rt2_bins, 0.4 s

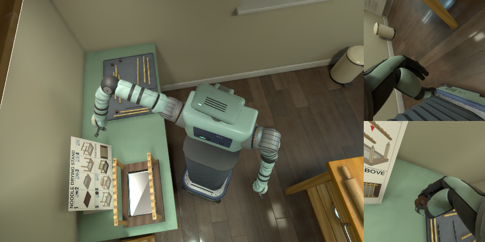R 151 -684 975, -1 19 -98, -17 -97 -19, 14, tips 12 27 103, 19 54 107, 3 54 105. L 39 353 556, 5 -40 -92, 79 -55 28, 30, tips 13 -18 104, 17 -61 105, 3 -60 105. Base. Camera 457 67 2300, -36 -21 -91, -37 93 -6

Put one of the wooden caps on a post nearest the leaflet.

0 194 174 160 140 120 172 254 128 128 128 128 128 128 128 128 128 128 128 128 128 128 128 161 128 128 128 128 128 128 128 128 128 128 128 128
